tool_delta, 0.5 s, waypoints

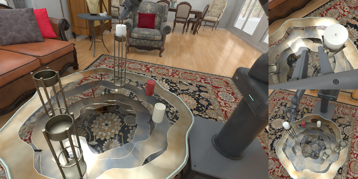R -66 132 975, -56 77 32, 50 0 87, 24. Camera 1109, 5 57 82, 100 -8 0

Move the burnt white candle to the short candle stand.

R487566525494500506567
